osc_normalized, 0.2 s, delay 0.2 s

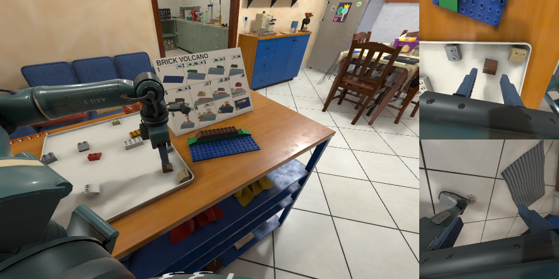R 6 -339 481, -43 0 -90, -69 -64 33, 110. L 364 356 927, -1 0 -100, -65 -76 1, 46. Base. Head 30 39. Camera 104 43 1293, 67 39 -63, 50 -86 0

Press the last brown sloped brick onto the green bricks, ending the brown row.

[0.000, 0.000, 0.000, 0.000, 0.000, 0.000, -1.00, -0.002, 0.000, -0.051, 0.000, 0.000, 0.000, 0.16, 0.000, 0.000, 0.000, 0.000, 0.000]
